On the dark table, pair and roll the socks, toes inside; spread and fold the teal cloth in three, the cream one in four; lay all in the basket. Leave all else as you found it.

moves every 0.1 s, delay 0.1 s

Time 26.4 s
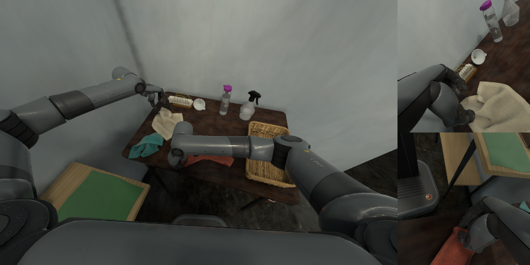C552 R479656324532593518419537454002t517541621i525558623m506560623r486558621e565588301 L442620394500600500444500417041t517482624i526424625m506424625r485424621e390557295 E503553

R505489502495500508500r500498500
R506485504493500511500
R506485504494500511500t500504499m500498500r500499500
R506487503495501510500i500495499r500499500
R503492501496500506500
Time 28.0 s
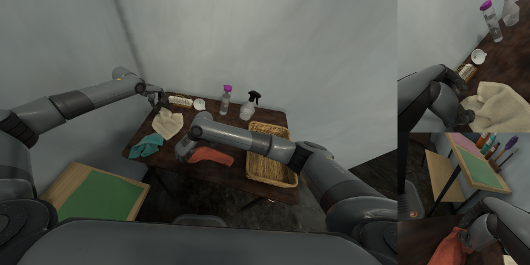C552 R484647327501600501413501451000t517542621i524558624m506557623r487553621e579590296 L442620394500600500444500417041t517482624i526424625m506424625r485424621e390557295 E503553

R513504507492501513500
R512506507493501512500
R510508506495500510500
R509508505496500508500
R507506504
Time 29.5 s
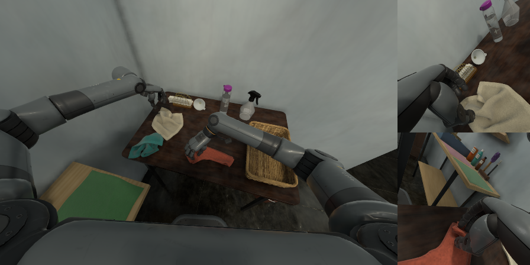C552 R494651333487599493413485452022t517528623i525566625m506566625r486566621e584592292 L442619394500600500444500417041t517482624i526424625m506424625r485424621e390557295 E503553

R503498501505500491500t500498500i500502500m500502500r500502500
R502492501506500490500t500494500i501505500m500505500r500505500
R500487500505500490500t500498500i500502500m500502500r500502500
R498481499505500491500t500495500i500505500m500505500r500505500
R496478497504500493500t500498500i500502500m500502500r500502500
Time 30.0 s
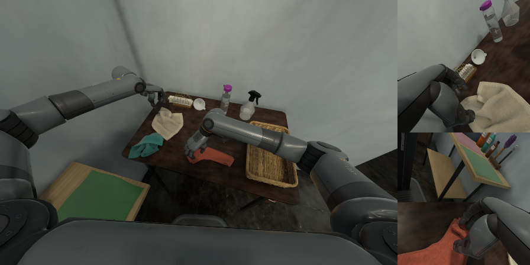C552 R496648334505600503413506452034t517522624i526572625m506572625r485572621e584587296 L442619394500600500444500417041t517482624i526424625m506424625r485424621e390557295 E503553

R495479497503500494500t500495500i500504500m500504500r500504500
R497484498502500495500t500497500
R498491499
R500497500501500499500
hold
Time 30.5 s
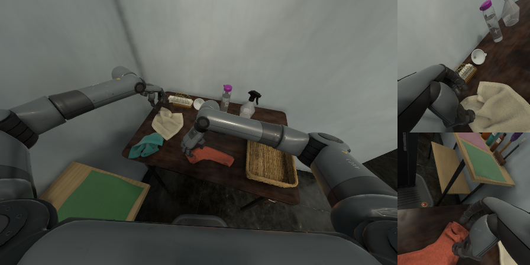C552 R495639333515599508414517453043t517517624i526576625m506577625r485577621e583582299 L442619394500600500444500417041t517482624i526424625m506424625r485424621e390557295 E503553

R500500500
hold
R498502499
R496504498501500499500t500502500i500498500m500498500r500498500
R492507497502500497500t500505500m500499500
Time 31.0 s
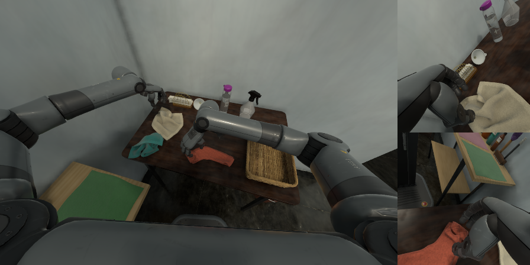C552 R494639333516598509414518453044t517517624i526577625m506577625r485577621e583582299 L442619394500600500444500417041t517482624i526424625m506424625r485424621e390557295 E503553

R488509496502500495500t500503500m500498500
R486511495503501494500t500502500i500499500r500497500
R485513495503501495500t500506499i500496499m500497499r500497500 L500500500
R489515497503501496500t499500500i500499500m500499500
R493516498502500497500t500504500i500498500m500499500
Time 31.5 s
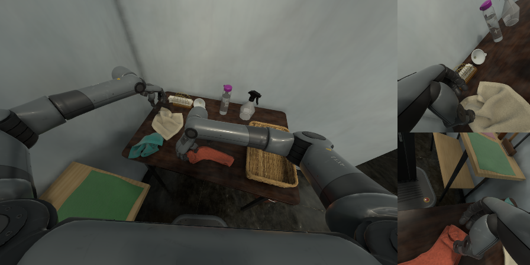C552 R488645331525596513415528455034t517523623i526573624m506574624r485573621e576583301 L442619394500600500444500417041t517482624i526424625m506424625r485424621e390557295 E503553

R497516499501500498500t500498500m500499500
R500516499t500502500
R501514500t500498500m500499500
R501510500t500499500i500499500m500498500r500499500
R501506500t500502500m500499500r500495500
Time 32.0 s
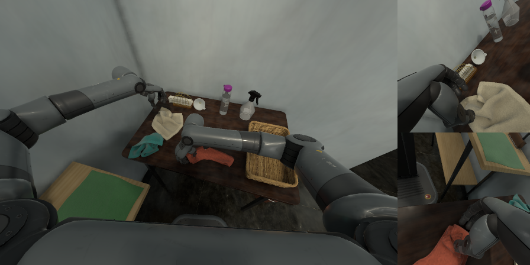C552 R487654331528595514416531455033t517522623i526572624m506572624r485572621e572587301 L442619394500600500444500417041t517482624i526424625m506424625r485424621e390557295 E503553

R500502500501500499500t500501500i500499500m500499500r500498500
R501501501t500501500r500495500
R502501501501500498500t500505499i500497500m500498500
R502501501501500497500t501510498i500495499m500497499
R502501501502500496500t501512497i500494499m500496499
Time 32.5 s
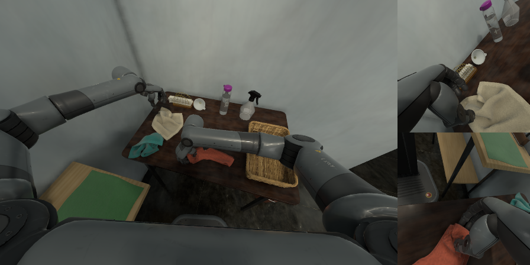C552 R487655331530594516417534456027t517526623i526569624m506570624r486567621e572587301 L442619394500600500444500417041t517482624i526424625m506424625r485424621e390557295 E503553

R501501501502500496500t501509498i500495499r500498500
R501500501502500497500m500497500r500498500
R502500500502500497500t500503500i500497500r500497500
R502500500502500497500t500503500i500497500m500497500
R501500501502500497500t500503500r500498500
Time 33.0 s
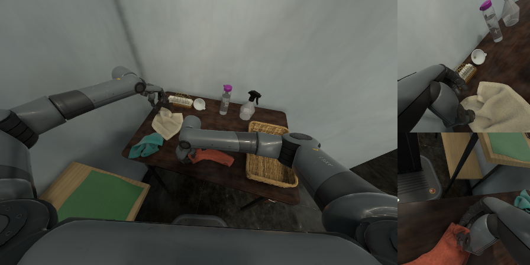C552 R488655331536591519419541457011t518537621i525562623m506566623r486564621e570586302 L442619394500600500444500417041t517482624i526424625m506424625r485424621e390557295 E503553

R501501501502500497500t500504499i500497499m500497500r500497500
R502501501501500497500t500504499i500497499m500497500r500497500
R502500500501500497500i500497499r500497500
R501500500501500498500i500497500m500498500
Rt500504499i500496500
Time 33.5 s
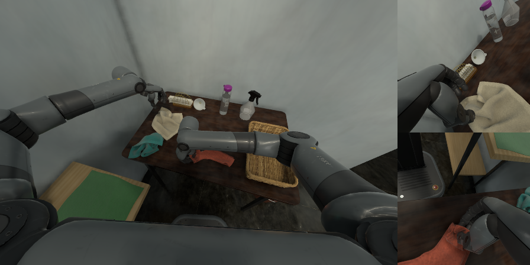C552 R489655332541589522422546459006t518539621i525561623m506562623r486560621e568585303 L442619394500600500444500417041t517482624i526424625m506424625r485424621e390557295 E503553

R501498501499500502500m500498500r500499500
R502495501498501505500t500505499i500496499r500498500
R505492502495502509500i500496499m500497500
R507489502493502513500t501506499i500495499r500498500
R507488503492503515500m500497499
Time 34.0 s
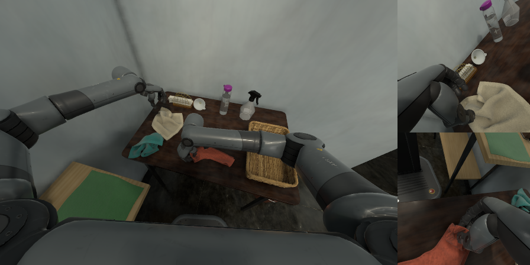C552 R490653332532593516417536458005t517539621i525560624m506560624r486558621e572585302 L442619394500600500444500417041t517482624i526424625m506424625r485424621e390557295 E503553

R508489503493504515500t501507498i500494498r500498500
R510492504493504515500m500497499r500498500
R511494504494505515500e521503487
R512497505494506515500
R513499505494506515500m500497499
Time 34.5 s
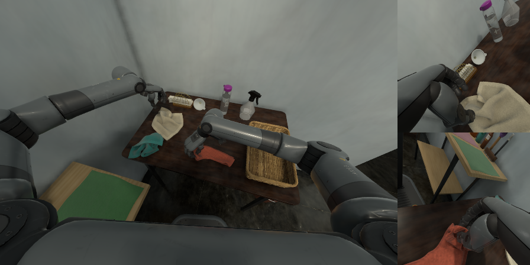C552 R495648334501600501407502463004t518539622i525560624m506560624r487555621e586588293 L442619394500600500444500417041t517482624i526424625m506424625r485424621e390557295 E503553

R514501505494506515500
R514502504495507515500i499494498
R513503504495507515500
R513503504496506514500
R512504504497506513500t501507498
